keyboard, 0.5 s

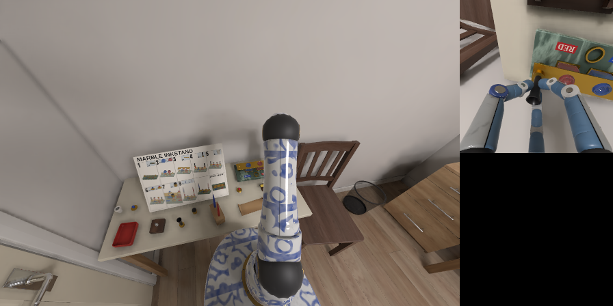R 244 676 640, 7 96 25, -98 3 17, 11, tips 0 -14 146, 13 5 147, -10 7 147. Base. Camera 1599, 0 70 71, 100 0 0

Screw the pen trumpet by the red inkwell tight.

> a1 i5 e58 j15 x11 thumb 0 1 -1 index -1 0 -1 middle 0 -1 -1
